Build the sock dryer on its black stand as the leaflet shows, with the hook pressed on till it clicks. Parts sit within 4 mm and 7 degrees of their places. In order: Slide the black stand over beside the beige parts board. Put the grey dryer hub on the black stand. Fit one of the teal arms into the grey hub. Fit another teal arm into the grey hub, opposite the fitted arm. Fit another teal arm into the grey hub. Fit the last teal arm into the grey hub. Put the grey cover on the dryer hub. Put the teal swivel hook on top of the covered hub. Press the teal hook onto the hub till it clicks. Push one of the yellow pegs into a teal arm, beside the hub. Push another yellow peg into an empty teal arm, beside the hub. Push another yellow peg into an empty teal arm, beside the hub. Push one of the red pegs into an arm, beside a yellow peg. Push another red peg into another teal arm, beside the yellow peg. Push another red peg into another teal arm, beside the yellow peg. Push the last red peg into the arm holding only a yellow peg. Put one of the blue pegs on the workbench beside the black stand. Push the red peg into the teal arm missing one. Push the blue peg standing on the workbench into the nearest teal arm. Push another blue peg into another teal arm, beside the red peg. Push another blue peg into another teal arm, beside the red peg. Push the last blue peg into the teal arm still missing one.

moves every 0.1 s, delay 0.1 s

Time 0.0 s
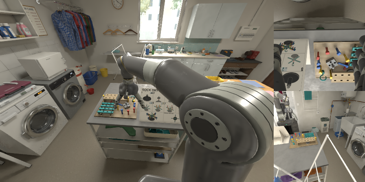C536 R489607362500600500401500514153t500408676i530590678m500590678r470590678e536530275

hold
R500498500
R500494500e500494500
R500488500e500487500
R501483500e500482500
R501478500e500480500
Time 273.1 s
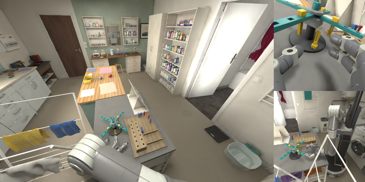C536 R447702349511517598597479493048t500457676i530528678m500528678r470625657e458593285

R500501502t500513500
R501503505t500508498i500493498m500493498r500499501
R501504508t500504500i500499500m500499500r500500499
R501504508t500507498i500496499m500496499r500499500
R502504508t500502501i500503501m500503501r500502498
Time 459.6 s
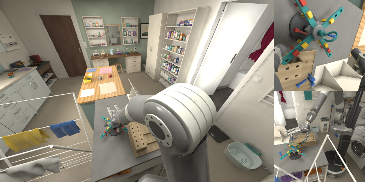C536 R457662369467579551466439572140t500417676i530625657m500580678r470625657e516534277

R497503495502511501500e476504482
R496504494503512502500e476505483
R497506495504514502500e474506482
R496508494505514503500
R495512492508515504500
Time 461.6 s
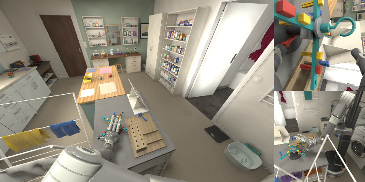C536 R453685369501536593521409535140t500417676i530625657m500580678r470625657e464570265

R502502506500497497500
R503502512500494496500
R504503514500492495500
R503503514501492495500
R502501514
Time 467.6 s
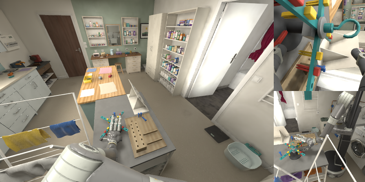C536 R454687371493535593509407535140t500417676i530625657m500580678r470625657e464571268

hold
R500501504500499500500
R499502507
R499503507499499500500
R500504504
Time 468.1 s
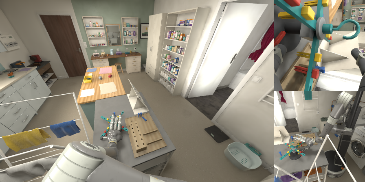C536 R454687373492535593509407536140t500417676i530625657m500580678r470625657e464572270

R500504501
R500504500
R500504500
R501503500
R502502498
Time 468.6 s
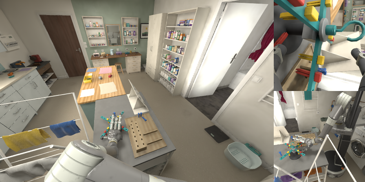C536 R454689374492536593509407536140t500417676i530625657m500580678r470625657e463574271

R502502497
R502502497
R503502497
R503502496
R503502496t500498500
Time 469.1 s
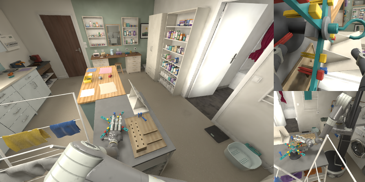C536 R455690372492536593509407536138t500419676i530625657m500580678r470625657e463574270

R503502496t500497500
R503502495t500496499
R503502495t500494499
R503502495t500493498
R503502494t500492498
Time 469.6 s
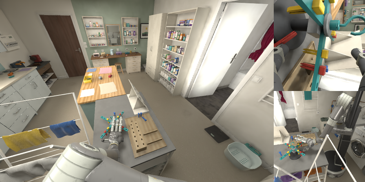C536 R457690370492535593509407536136t500422677i530625657m500580678r470625657e462574269

R503503495t500491497
R501503497t500490497
Rt500489497
Rt500488496
Rt500487496
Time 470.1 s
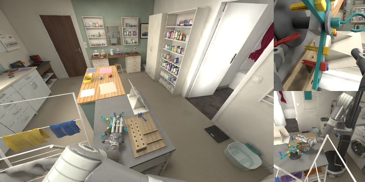C536 R458691369492536593509407536136t500421677i530625657m500580678r470625657e462574269

hold
Rt500487496
hold
Rt500486495
hold
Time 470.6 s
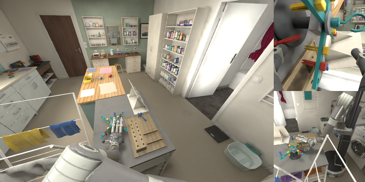C536 R458690369492536593509407537138t500419677i530625657m500580678r470625657e463573269

Rt500486495
hold
Rt500498499
Rt500507503
Rt500502504m500507500
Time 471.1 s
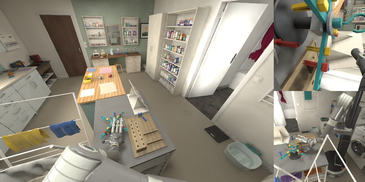C536 R458691369492536593509407536149t500408672i530625657m500580678r470625657e462574268

Rt500499503m500508500
hold
hold
R500500500
R500500498
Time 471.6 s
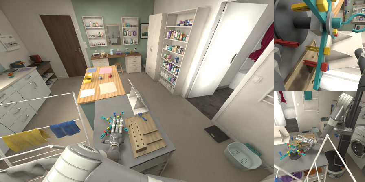C536 R458691368492536593509407537153t500410676i530625657m500589678r470625657e462574268

R501500497
R501500495
R501498493
R501495490
R501494488
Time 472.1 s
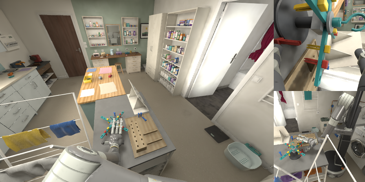C536 R458690365492536593509407536153t500409676i530625657m500589678r470625657e463573266

R500494489
R500495493
R500498497
R500500499
hold
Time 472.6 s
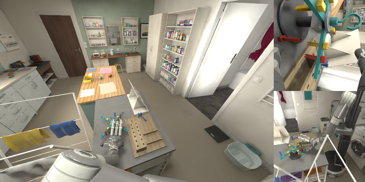C536 R458688361492536593509407536153t500409676i530625657m500589678r470625657e464571263

hold
R500499495498502503500t500507500m500494500
R500499491497504507500t500512500m500488500
R500499489496505509500t500511500m500489500
R499500489496505509500t500509499m500489499
R499500489497505509500t500507499m500489499
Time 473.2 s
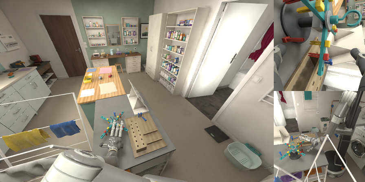C536 R458688357494540591523411540130t500421676i530625657m500575678r470625657e466567262

R499500488498505510500t500506500m500489500
R500500488499505510500t500506500m500488500
R500500489499505509500t500507500m500487500
R498501490499506510500t500508500m500488500
R497502491498507511500t500509499m500488500
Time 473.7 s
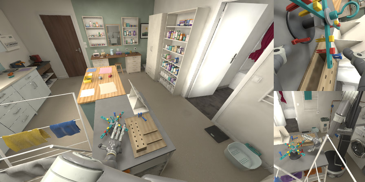C536 R457688351495541591541418540104t500430676i530625657m500557678r470625657e467565259

R497502493496509513500t500509499m500488500
R498502495495511516500t500509500m500488500
R498503496495512517500t500510500m500488500
R497503496496512517500t500510500m500488500
R496503495497512518500t500510500m500488500
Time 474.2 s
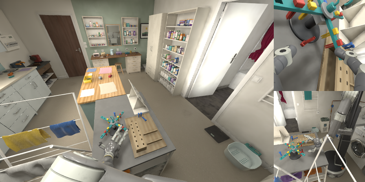C536 R456690348500547588570437534074t500442676i530625657m500540678r470625657e469563260

R497503496499513518500t500512500m500488500
R497504497500513518500t500512500m500488500
R496505498500512517500t500512500m500494500
R497505499500511515500t500512500m500495500
R497505500500509512500t500512500m500496500
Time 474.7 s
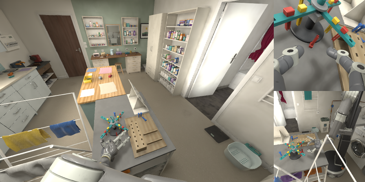C536 R454692346504549587593466514043t500459676i530625657m500524678r470625657e468565259

R497504501499509511500t500512500
R497504502499509510500t500512500
R498503503500508510500t500503499i500499501m500495498r500499501
R498503503500508510500t500511496i500495504m500481492r500495504
R498504503500508510500t500503500i500499500m500499500r500499500
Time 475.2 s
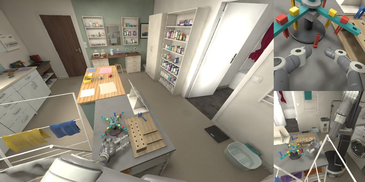C536 R452694347508551586599487498023t500472675i530624657m500518677r470624657e466567260

R498504504501508510500t500511497i500497502m500488496r500497502
R499503504501507509500t500499502i500503497m500511504r500503497
R499502503500505506500t500500502i500503498m500509503r500503498
R500503504
R500503505
